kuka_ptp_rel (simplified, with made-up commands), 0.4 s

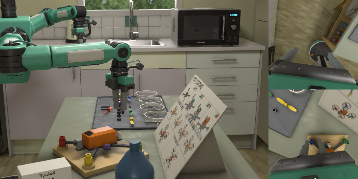R joints 81 91 -80 98 -90 91 -23, 456 -624 923, -1 0 -100, 50 -86 0, 31. L joints 108 65 -90 130 106 -97 66, 418 276 1023, 0 0 -100, 0 -100 0, 110. Torso joints 563. Base. Camera 158 -2013 1341, 24 94 -24, 97 -25 -1

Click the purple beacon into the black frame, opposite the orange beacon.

R: PTP_REL {A1 -1.21, A2 -5.01, A3 1.51, A4 7.08, A5 -0.57, A6 0.26, A7 28.79}
